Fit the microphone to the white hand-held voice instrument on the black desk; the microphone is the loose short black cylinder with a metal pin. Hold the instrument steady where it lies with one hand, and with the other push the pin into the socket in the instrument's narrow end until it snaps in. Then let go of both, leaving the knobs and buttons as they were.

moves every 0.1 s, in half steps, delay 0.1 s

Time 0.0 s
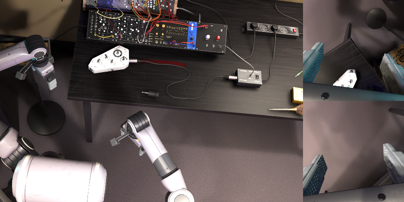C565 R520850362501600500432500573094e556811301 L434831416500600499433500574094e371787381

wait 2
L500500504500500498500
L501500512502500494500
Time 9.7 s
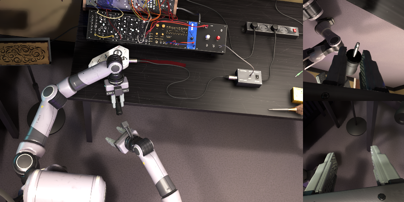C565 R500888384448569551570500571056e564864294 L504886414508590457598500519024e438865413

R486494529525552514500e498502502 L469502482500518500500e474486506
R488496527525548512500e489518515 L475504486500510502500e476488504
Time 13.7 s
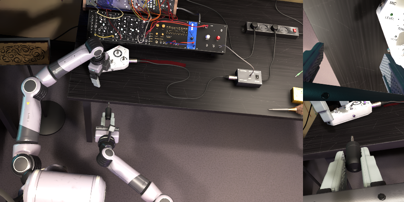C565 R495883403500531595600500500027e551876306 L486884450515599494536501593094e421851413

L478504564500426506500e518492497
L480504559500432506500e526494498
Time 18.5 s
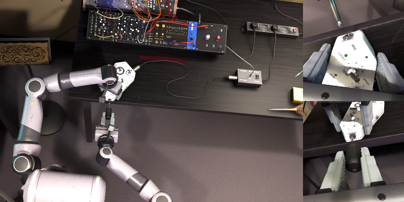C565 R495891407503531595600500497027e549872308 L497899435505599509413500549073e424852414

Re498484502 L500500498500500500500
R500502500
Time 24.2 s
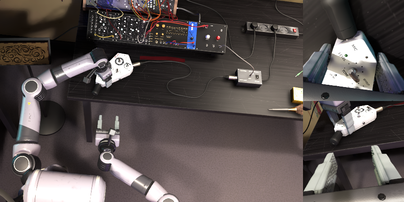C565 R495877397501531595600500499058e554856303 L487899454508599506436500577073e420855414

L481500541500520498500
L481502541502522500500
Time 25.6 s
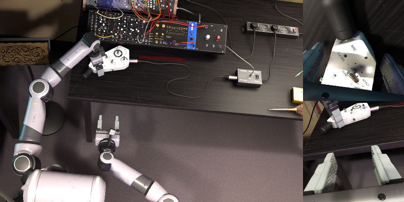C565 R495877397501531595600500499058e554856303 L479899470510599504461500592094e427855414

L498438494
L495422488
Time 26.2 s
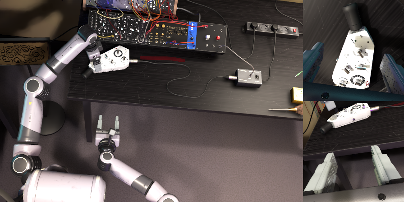C565 R495877397501531595600500499058e554856303 L476876464510599504461500592094e425846412

R502500500 L493480484
L496492494
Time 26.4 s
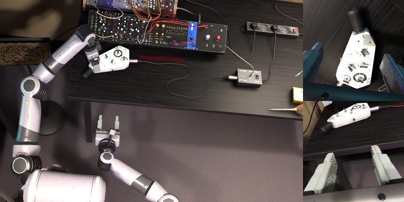C565 R495877397501531595600500499058e554856303 L476873461510599504461500592094e422845412

hold
hold
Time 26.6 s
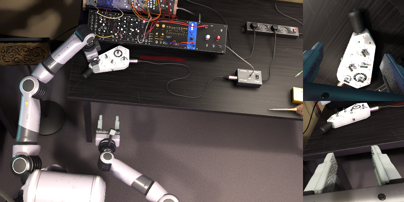C565 R496877397501531595600500499058e554856303 L475872461510599504461500592094e421844412

hold
hold
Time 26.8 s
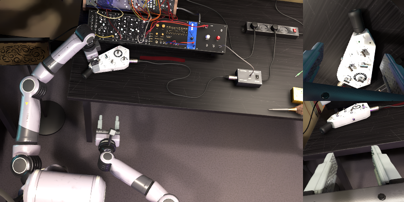C565 R496877397501531595600500499058e554856303 L475872461510599504461500592094e422844412

hold
hold
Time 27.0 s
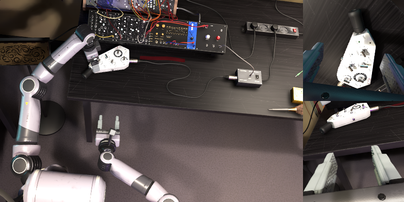C565 R496877397501531595600500499058e554856303 L475872461510599504461500592094e422844412

hold
hold
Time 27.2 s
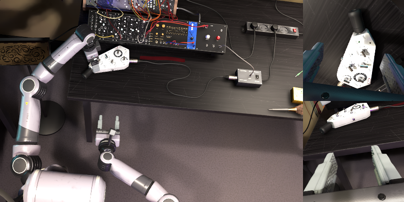C565 R496877397501531595600500499058e554856303 L475872461510599504461500592094e422844412

done
